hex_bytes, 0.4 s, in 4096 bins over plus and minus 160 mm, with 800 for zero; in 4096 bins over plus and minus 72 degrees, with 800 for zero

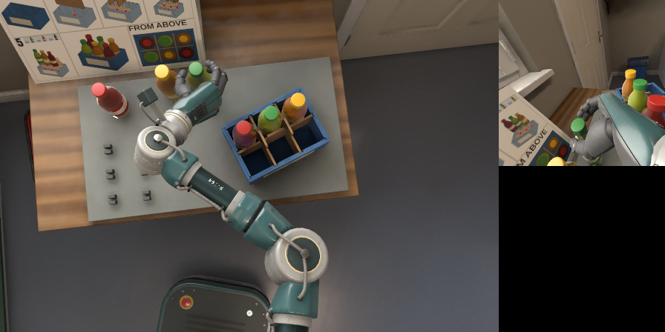R -114 979 304, -19 62 76, 97 0 24, 40, tips 15 19 124, 23 74 125, 6 74 125, -10 41 66, -21 39 60. Base. Camera 1155, 0 99 11, 100 0 0

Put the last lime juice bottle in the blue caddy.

7A07FC852800800800BB380183C8018007C28007FF7B1800800800800800800800800800800
